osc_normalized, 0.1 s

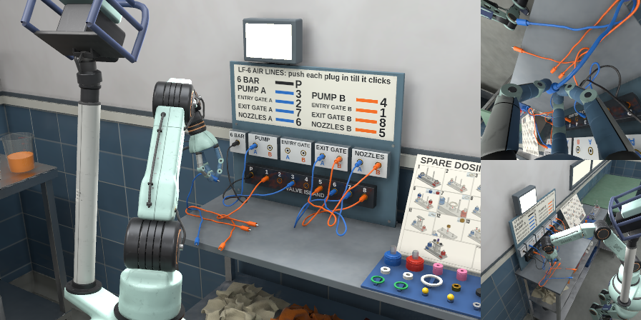R 440 305 1034, 11 -32 -94, 96 29 1, 7, tips 0 -25 145, 2 -1 143, -7 -1 146. Base. Camera -728 -995 1677, 67 67 -32, 70 -71 -3

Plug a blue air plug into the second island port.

[0.055, -0.072, 0.005, -0.048, -0.012, 0.214, 0.62, 0.000, 0.019, -0.013, -0.019, -0.012, -0.031, 0.012, -0.012, -0.031, 0.000, 0.000, 0.000]
